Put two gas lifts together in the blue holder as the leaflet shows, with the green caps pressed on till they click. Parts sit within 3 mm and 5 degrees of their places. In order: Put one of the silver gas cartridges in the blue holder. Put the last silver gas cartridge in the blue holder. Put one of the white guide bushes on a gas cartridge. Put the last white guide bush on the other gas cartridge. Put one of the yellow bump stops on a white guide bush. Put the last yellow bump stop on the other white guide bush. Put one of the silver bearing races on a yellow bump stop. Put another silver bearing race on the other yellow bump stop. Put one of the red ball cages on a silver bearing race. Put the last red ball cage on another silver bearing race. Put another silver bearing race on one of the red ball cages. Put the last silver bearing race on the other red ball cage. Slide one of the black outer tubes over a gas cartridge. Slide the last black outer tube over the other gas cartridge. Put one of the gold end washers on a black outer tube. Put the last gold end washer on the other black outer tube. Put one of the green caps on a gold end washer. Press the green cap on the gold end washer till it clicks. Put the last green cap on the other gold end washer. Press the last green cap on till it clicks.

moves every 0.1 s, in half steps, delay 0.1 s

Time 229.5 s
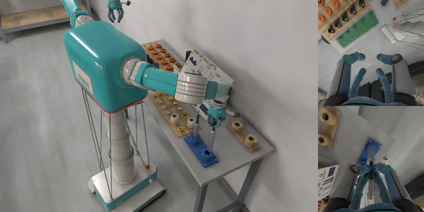C541 R564713459501600501402501483005t500491622i509500622m500510623r491500623e524621411 L435667648501600500561500420040t500527623i526500623m500474623r473500623e363623647

hold
hold
hold
hold
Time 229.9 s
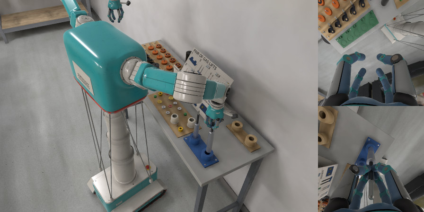C541 R562714458500600501402501483005t500491622i509500622m500510623r491500623e523620411 L435667648501600500561500420040t500527623i526500623m500474623r473500623e363623647

R499504502
R501512504
R501516504
R501516503498500499500
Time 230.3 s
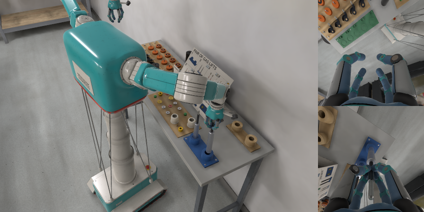C541 R562716459500600501402500483005t500491622i509500622m500510623r491500623e525621411 L435667648501600500561500420040t500527623i526500623m500474623r473500623e363623647

R499514502
R497512501m499471477
R498506499m499471477
Rm499471477
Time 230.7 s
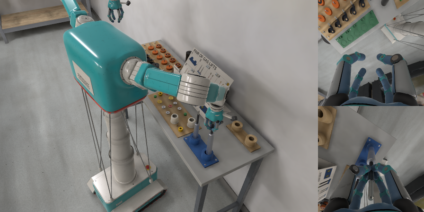C541 R563719460501600500402501483005t500491622i509500622m500510623r491500623e527623412 L435667648501600500561499420040t500527623i526500623m500474623r473500623e363623647

Rm499471477
Rm499471477r531500476
Rm499471477
Rm499471477
Rm499471477
Rm498471477
R499504497m498471477
R499498497m498471477
R499490497m498471477
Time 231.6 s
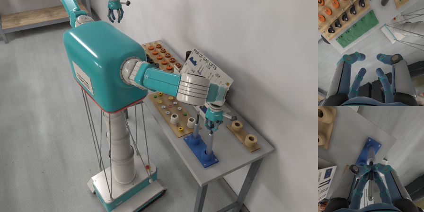C541 R563719460501600500402501483005t500491622i509500622m500510623r491500623e527623412 L435667648501600500561499420040t500527623i526500623m500474623r473500623e363623647

R498486499m498471477
R497482501m498471477
Rm498471477
R500492500m498471477
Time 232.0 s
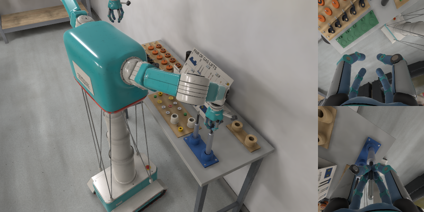C541 R562717459500600500402500483005t500491622i509500622m500510623r491500623e526622412 L435667648501600500561500420040t500527623i526500623m500474623r473500623e363623647

R501494498m498471477
Rm498471477
Rm498471477r531500475
Rt499520487m498471477
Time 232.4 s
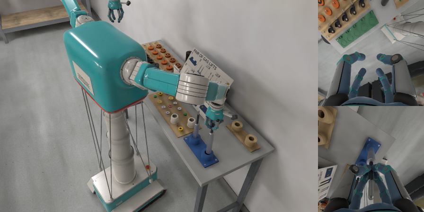C541 R563717459501600500402501483005t500491622i509500622m500510623r491500623e526622412 L435667648501600500561500420040t500527623i526500623m500474623r473500623e363623647

Rt499520487m498471477
Rt499520487m498471477
R498498499t499520486m498471477
R497504501t499520486m498471477
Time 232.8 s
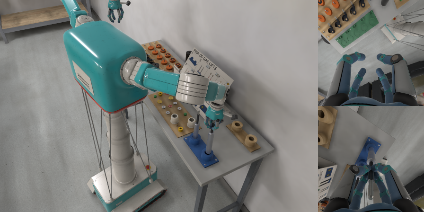C541 R563717459501600500402501483005t500491623i509500622m500510623r491500623e526622412 L435667648501600500561500420040t500527623i526500623m500474623r473500623e363623647

R496510501t499520486m498471477
R498512499t499520486m498471477
R498510499t499520486m498471477
R498504499t499520486m498471477
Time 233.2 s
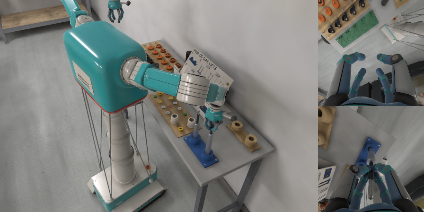C541 R562719459500600500402500483005t500491622i509500622m500510623r491500623e527623412 L435667648501600500561500420040t500527623i526500623m500474623r473500623e363623647

Rt499520486m498471477
Rt499520486m498471477
Rt499520486m498471477
Rt499520486m498471477
Rt499520486m498471477
Rt499520486m498471477
Rt499520486m498471477
R500498500t499520486m498471477
R501510498t499520486m498471477
